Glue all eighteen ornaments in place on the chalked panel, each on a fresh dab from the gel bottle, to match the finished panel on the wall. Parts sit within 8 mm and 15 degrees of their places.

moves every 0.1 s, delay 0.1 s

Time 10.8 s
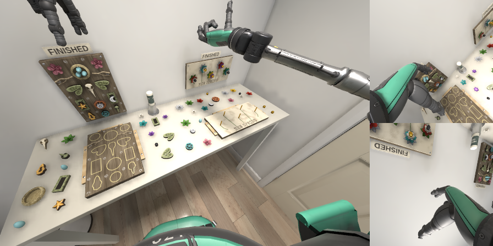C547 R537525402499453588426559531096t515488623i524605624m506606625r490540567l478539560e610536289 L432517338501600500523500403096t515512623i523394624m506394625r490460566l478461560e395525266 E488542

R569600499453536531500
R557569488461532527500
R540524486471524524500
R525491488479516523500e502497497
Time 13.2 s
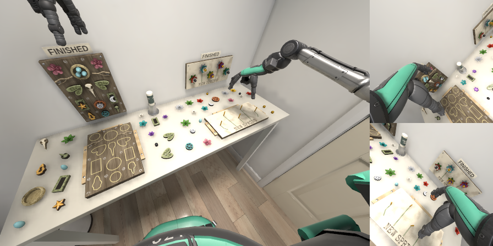C547 R570579379500600500432500574096t515488623i524605624m506606625r490540567l478539560e614540284 L432517338501600500523500403096t515512623i523394624m506394625r490460566l478461560e395525266 E488542

R500499500
hold
L501500502t500496501i500507501m500504500
L504500508501501500500t500490501i500513501m500510500e502494501
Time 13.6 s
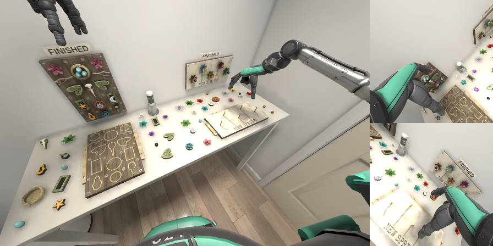C547 R570579379500600500432500574096t515488623i524605624m506606625r490540567l478539560e614540284 L432517339501600500523500403096t515511623i523397625m506395625r490460566l478461560e395525266 E488542

L509499518502502501500t500489501i501514500m500512500e507489505
L515499531503502501500t500487500i501511500m500512500e516490513
L520500542505503501500t500488500i500512500m500512500e523493519
L523501548506504501500t500488500i500506500m500512500e526494519
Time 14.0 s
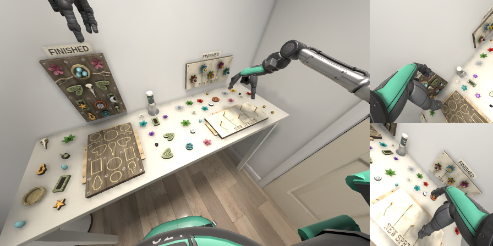C547 R570579379500600500432500574096t515488623i524605624m506606625r490540567l478539560e614540284 L437517349500600503520503402072t515497624i524412625m506409625r490460566l478461560e399522269 E488542

L523505549506504501500t500494500i500505500m500505500e529497520
L522513546507505501500t500496500m500505500e527505519
L520525541507505501500t500497500i500503500m500502500l501500499e520517514
L516536533507505500500t499500500i500501500m500501500e509522509
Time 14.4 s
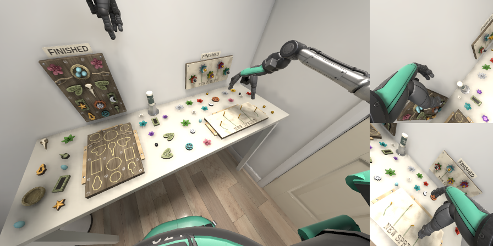C547 R570579379500600500432500574096t515488623i524605624m506606625r490540567l478539560e613540284 L446522370498599511513511401055t515489624i524419625m506418625r490460566l478461560e411521278 E488542

L511546524507504500500t500497500i500502500m500502500
L508553517507504500500t500490499i499505500m500506499r500500498l500500498
L506553513506504500500t500499500i500499500m500501500r500499500l500500501
L505555511505504500500i500498500r500500501l500500501
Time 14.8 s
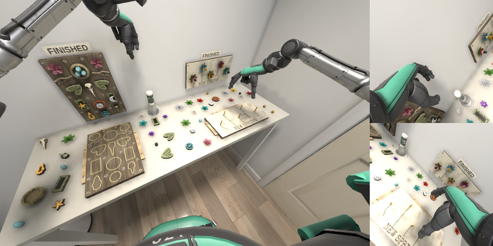C547 R570579379500600500432500574096t515488623i524605624m506606625r490540567l478539560e614540284 L451541380499598521506521402045t515482624i523423625m506422625r490460565l479461559e412531280 E488542

R500500499 L506554511506504500500r500500501
L506553511506504500500e496527494
L505553511505504500500e499524494
L505550511505504499500e502524495
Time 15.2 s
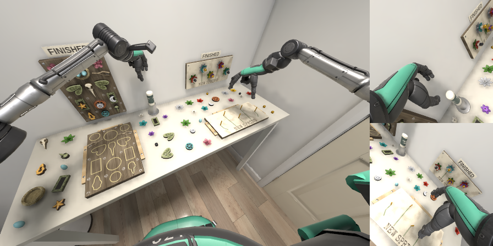C547 R570579379500600500432500574096t515488623i524605624m506606625r490540567l478539560e614540284 L453568387500596529500529404051t515486624i524420625m506420625r490460566l479461560e410547277 E488542

L505544509505504499500e503522497
L504532506
L502518504502501500500
hold
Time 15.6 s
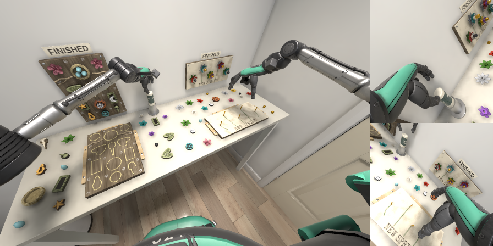C547 R570579379500600500432500574096t515488623i524605624m506606625r490540567l478539560e614540284 L455582390501594533496533406051t515486624i524420625m506420625r490460566l479461560e412554276 E488542

L500501499
L500499499
hold
hold
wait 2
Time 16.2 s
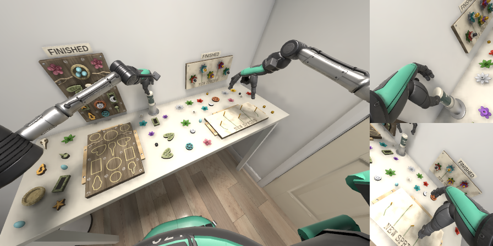C547 R570579379500600500432500574096t515488623i524605624m506606625r490540567l478539560e614540284 L455583390501594534496534406051t515486624i524420625m506420625r490460566l479461560e412555276 E488542

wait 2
L497505500
L495511500
L495518500
L498522500
